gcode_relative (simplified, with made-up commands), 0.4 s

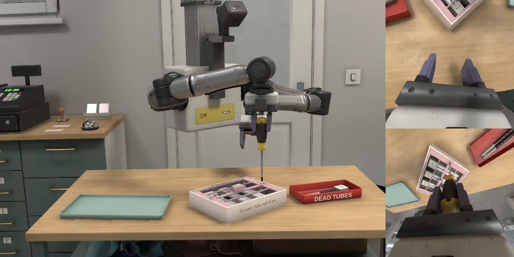R 653 -237 226, 0 0 -100, 72 69 0, 31. L 483 -132 126, 42 -49 -76, -76 -65 0, 56. Base. Camera 1675 -1148 496, -82 53 -19, 55 84 -3

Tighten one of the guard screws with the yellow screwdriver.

T1 G91 G1 X-0.3 Y0.2 Z-7.4 A-0.1 B-0.2 C-9.5 S21.5
